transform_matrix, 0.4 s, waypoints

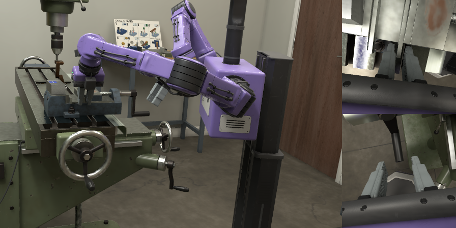R 329 5 985, 48 18 -86, 35 -94 0, 45. L 564 171 1011, 15 -39 -91, -93 -36 0, 18. Base. Camera 374 1550 1364, -7 -96 -27, -100 5 8
right matrix: 0.806 0.350 0.477 0.329 0.303 -0.937 0.176 0.005 0.509 0.003 -0.861 0.985; gripper: 0.045
left matrix: 0.322 -0.935 0.151 0.564 -0.848 -0.356 -0.392 0.171 0.420 -0.002 -0.907 1.011; gripper: 0.018
base: 0.000 0.000 0.000

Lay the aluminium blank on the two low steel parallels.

left matrix: 0.322 -0.935 0.149 0.568 -0.849 -0.354 -0.393 0.177 0.420 0.000 -0.907 1.039
